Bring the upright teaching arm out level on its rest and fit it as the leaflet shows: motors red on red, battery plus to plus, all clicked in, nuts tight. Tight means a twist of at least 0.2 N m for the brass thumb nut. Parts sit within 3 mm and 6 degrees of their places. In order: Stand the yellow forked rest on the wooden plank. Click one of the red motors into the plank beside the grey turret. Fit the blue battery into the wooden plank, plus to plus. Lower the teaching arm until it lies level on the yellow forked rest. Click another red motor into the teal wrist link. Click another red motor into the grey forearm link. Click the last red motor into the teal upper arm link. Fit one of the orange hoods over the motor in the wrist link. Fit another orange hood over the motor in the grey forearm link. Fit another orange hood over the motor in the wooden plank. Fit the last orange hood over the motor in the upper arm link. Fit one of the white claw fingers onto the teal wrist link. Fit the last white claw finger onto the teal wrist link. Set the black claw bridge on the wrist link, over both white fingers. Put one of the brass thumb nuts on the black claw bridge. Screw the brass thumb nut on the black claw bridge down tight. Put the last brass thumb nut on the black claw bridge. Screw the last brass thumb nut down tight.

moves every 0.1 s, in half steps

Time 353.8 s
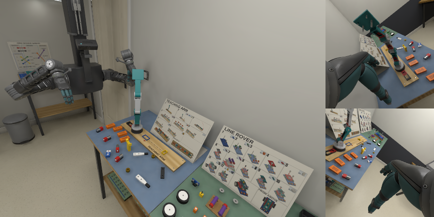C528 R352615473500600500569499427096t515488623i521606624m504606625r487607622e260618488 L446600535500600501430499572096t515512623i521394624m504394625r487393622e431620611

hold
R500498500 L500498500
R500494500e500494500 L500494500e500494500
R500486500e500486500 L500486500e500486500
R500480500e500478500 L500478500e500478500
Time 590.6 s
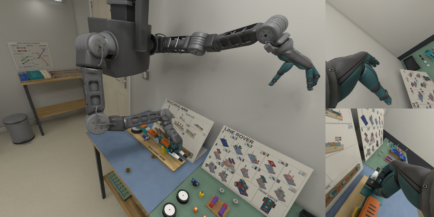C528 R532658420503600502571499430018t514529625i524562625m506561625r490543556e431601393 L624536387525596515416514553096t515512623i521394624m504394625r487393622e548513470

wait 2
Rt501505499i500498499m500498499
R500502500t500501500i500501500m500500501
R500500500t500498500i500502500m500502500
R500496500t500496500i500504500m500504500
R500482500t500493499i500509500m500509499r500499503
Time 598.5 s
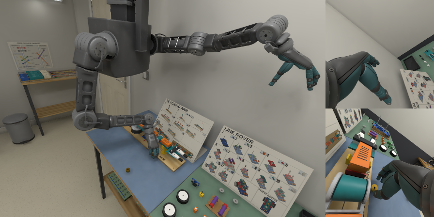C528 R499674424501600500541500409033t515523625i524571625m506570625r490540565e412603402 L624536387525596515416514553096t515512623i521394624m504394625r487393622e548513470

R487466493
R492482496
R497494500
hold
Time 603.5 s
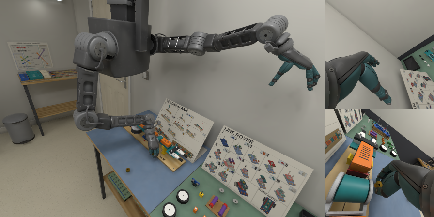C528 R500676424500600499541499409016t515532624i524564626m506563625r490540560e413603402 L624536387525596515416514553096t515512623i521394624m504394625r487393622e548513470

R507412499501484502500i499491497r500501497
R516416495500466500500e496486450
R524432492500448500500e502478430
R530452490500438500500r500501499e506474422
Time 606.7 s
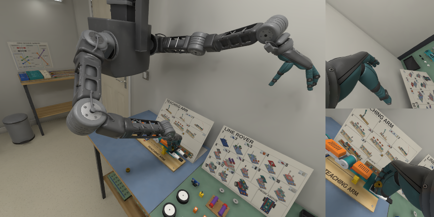C528 R527653416503600501565498576016t515532624i524563625m506563625r489543556e442568353 L624536387525596515416514553096t515512623i521394624m504394625r487393622e548513470

R501506502
R500508500
R500508500
hold
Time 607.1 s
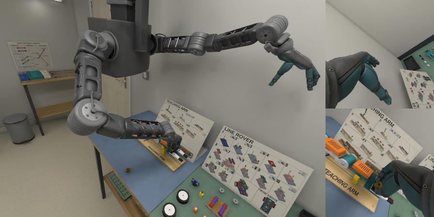C528 R527654416503600501565498576016t515532624i524563625m506563625r489543556e442569353 L624536387525596515416514553096t515512623i521394624m504394625r487393622e548513470

hold
hold
R500504500
R500506500t503513497m500493497
R498506501
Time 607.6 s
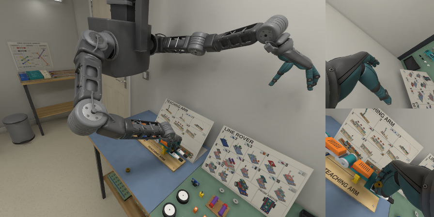C528 R527655416503600501565498576016t515532624i524563625m506563625r489543556e442569353 L624536387525596515416514553096t515512623i521394624m504394625r487393622e548513470

hold
hold
R500502500500516503500
R500502500499534506500
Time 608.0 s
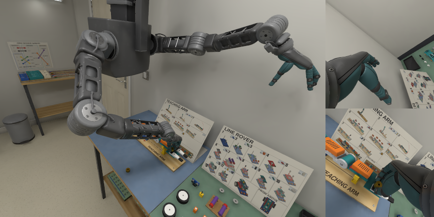C528 R527655416502600500570499571016t516531625i524562625m506562625r489543556e442570354 L624536387525596515416514553096t515512623i521394624m504394625r487393622e548513470

R498502501501552504500t502514496
R497502502500566503500
R498502504500576500500
R499502506500590500500
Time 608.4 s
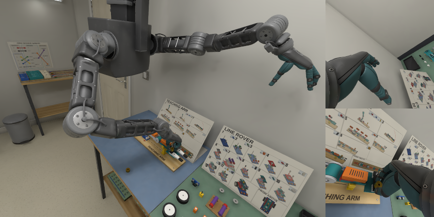C528 R527655416500600500595500532016t515531625i524562625m506562625r489543556e433579359 L624536387525596515416514553096t515512623i521394624m504394625r487393622e548513470

R500502503500600500500e450578579
R498500501500576500500
R500500500499536498500
hold
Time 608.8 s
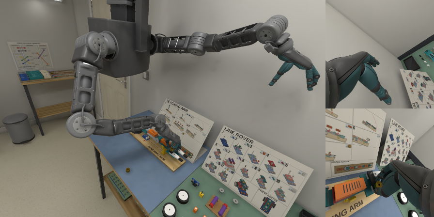C528 R527655416500600501599500489016t515531625i524562625m506562625r489543556e426589370 L624536387525596515416514553096t515512623i521394624m504394625r487393622e548513470

Rt503513496i498493498m500495498
Rt503511497i498495498m500496498
Rt501504499i499498499m500498499
Rt500499500i501500500m500501500
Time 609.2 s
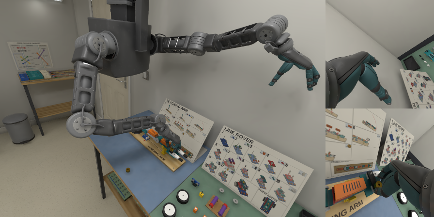C528 R527655416501600500599499490018t515531625i524563625m506563625r489543556e426590370 L624536387525596515416514553096t515512623i521394624m504394625r487393622e548513470

Rt500497500i501502500m500503500
Rt500496500i500504500m500505500
Rt500486499i500515500m500515500r500499504
Rt500485499i499515500m500514500r500499505
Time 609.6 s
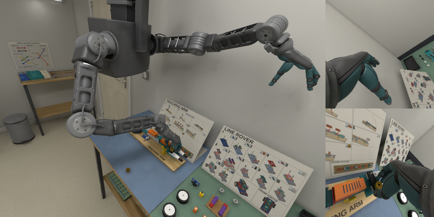C528 R527655416501600500599499489037t515521624i525573625m506574625r489542558e426590371 L624536387525596515416514553096t515512623i521394624m504394625r487393622e548513470

Rt500489500i499510500m500510501r501499505
Rt500496500r501499505
Rr500499505
Rr500499504
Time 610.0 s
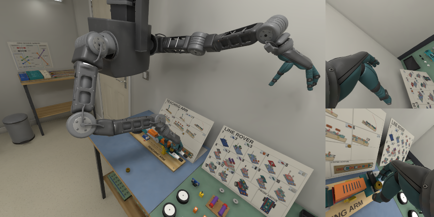C528 R527655416501600500599499489051t515514624i524579625m506580626r490541564e426590371 L624536387525596515416514553096t515512623i521394624m504394625r487393622e548513470

R503500500
R506500501
R508500501
R509500498
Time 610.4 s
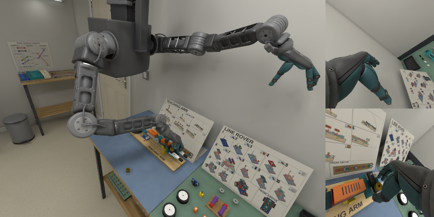C528 R528655416501600500599499489051t515514624i524579625m506580626r490540566e427590371 L624536387525596515416514553096t515512623i521394624m504394625r487393622e548513470

R509500498
R509500498
hold
hold
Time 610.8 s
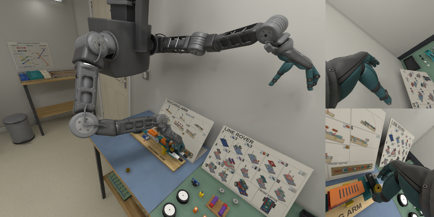C528 R529655416501600500599499489051t515514624i524579625m506580626r490540566e428590371 L624536387525596515416514553096t515512623i521394624m504394625r487393622e548513470

hold
hold
R518500514
R536502523
R546502520
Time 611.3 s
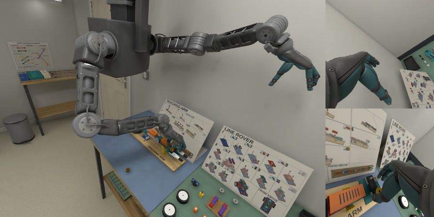C528 R532655418500600500599500490053t515512624i524579625m506580626r490540566e431591373 L624536387525596515416514553096t515512623i521394624m504394625r487393622e548513470

R541500501t500503500
R531498478t499504500
R518500468
R501502462t497502500
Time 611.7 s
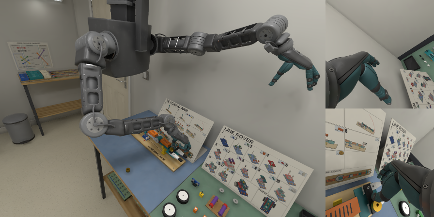C528 R539655416501600500599499489049t518515624i524579625m506580626r490540566e436591374 L624536387525596515416514553096t515512623i521394624m504394625r487393622e548513470

R482502463
R467504477t496498500
R459504496t497496500e473492485
R465504520t498493500
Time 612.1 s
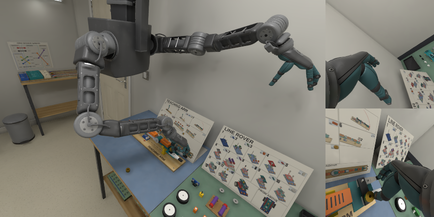C528 R536655411501600500599499489044t514520624i524579625m506580626r490540566e431589371 L624536386525596515416514553096t515512623i521394624m504394625r487393622e548513470

R476504534501500502500t501491500
R494502545t504492501
R512500541t506495501
R529500528t508500501
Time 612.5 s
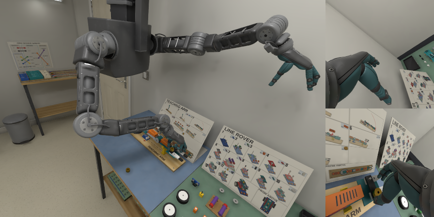C528 R532656416500600500599500489057t509508624i524579625m506580626r490540566e432591373 L624536386525596515416514553096t515512623i521394624m504394625r487393622e548513470

R538500506t508505500
R533498484t505508500
R523498467t501510500
R504498459t497510500
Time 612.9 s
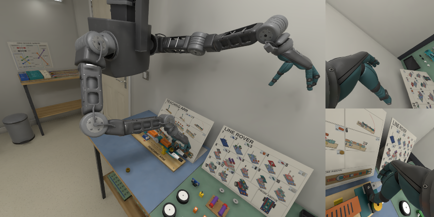C528 R539655416500600501599500489053t521512624i524579625m506580626r490540566e436591374 L624536387525596515416514553096t515512623i521394624m504394625r487393622e548513470

R483502462t495506500
R466504478t493502500
R461504495t493497500
R463504518t495493500
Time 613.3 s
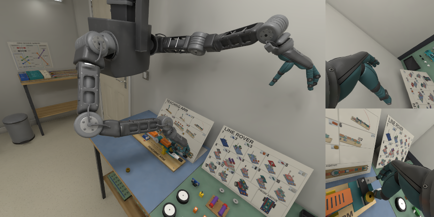C528 R536655411500600500599500489041t516524624i524579625m506580626r490540566e431590371 L624536387525596515416514553096t515512623i521394624m504394625r487393622e548513470

R474504535t499489501
R491504545t502488501e507510515
R512502541t506491501
R530500530t509498501
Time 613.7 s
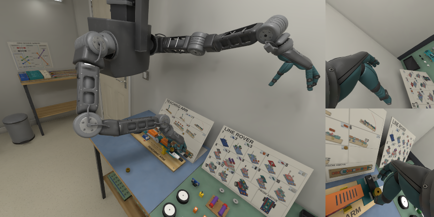C528 R533656417500600500599500489058t508507624i524579625m506580626r490540566e431591373 L624536386525596515416514553096t515512623i521394624m504394625r487393622e548513470

R539498511t509504501
R533498484t506508500
R523498467t502509500
R502500460t498507500
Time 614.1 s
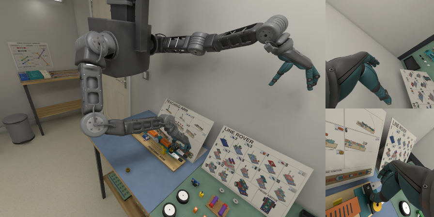C528 R539655416500600501599500489052t521513624i524579625m506580626r490540566e436591374 L624536387525596515416514553096t515512623i521394624m504394625r487393622e548513470

R482502463t496504500
R467504477t494501500
R460504493t493497500
R463506518t494493500
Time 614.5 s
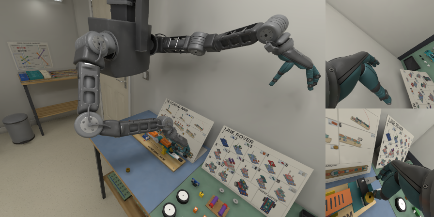C528 R536655411501600500599499489041t515524624i524579625m506580626r490540566e431590371 L624536386525596515416514553096t515512623i521394624m504394625r487393622e548513470

R471506535t498489500
R491504545t501488501
R511502544t506490501e522510518
R529500531t510496501
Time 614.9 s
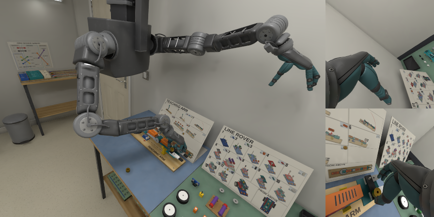C528 R533656417500600500599500489058t507507624i524579625m506580626r490540566e431591374 L624536386525596515416514553096t515512623i521394624m504394625r487393622e548513470

R539498511t510503501
R535498486t507508501
R522498470t502511500
R502500460t498512500
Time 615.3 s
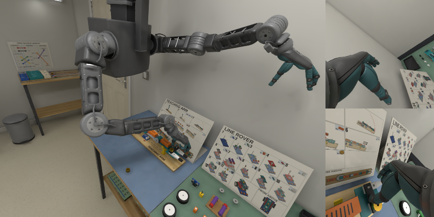C528 R539656417500600501599500489058t521507625i524579625m506580626r490540566e436591374 L624536387525596515416514553096t515512623i521394624m504394625r487393622e548513470

R482502461t495508500
R467502477t493503500
R460504493t492498500
R463506518t494493500
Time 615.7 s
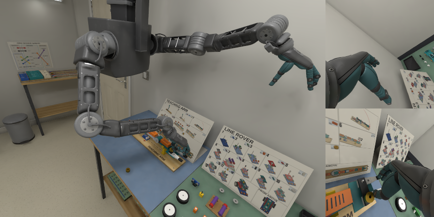C528 R536655411501600500599500489041t517524624i524579625m506580626r490540566e431590371 L624536387525596515416514553096t515512623i521394624m504394625r487393622e548513470

R473506534t497489501
R491504545t501487501
R510502545t506489501
R527500532t511495501
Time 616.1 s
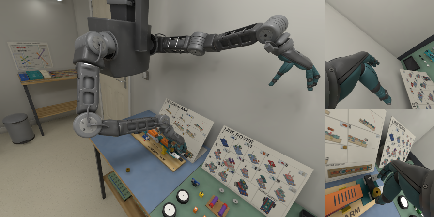C528 R533656417500600500599500489057t506507623i524579625m506580626r490540566e431592374 L624536386525596515416514553096t515512623i521394624m504394625r487393622e548513470

R538498513t512503501
R536498485t508508501e529494498
R527498469t503511501
R506500455t499511500
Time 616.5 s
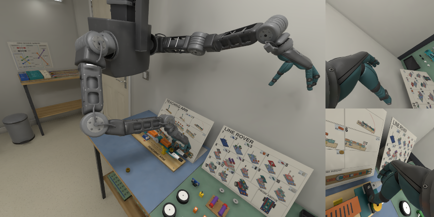C528 R540656416500600501599500489055t522510625i524579625m506580626r490540566e436591374 L624536387525596515416514553096t515512623i521394624m504394625r487393622e548513470

R485502454t495508500
R462502471t494503500
R451502495t495500500
R456500524t497498500
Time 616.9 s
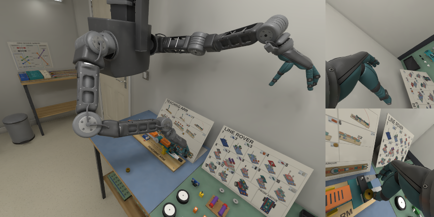C528 R534656410500600500599500489046t515519624i524579625m506580626r490540566e430589370 L624536386525596515416514553096t515512623i521394624m504394625r487393622e548513470

R468500540t499497500
R484498535t500497500
Rt501498500
hold
